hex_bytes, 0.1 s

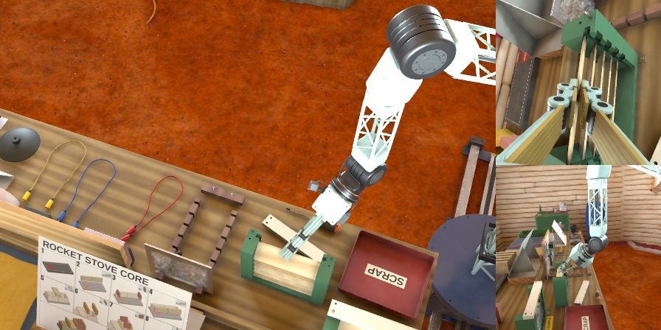R 115 1637 773, -62 64 -45, 25 71 66, 4. Base. Camera 1822, 0 84 55, 100 0 0

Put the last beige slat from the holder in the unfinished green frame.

800800800800809800EBE800800800
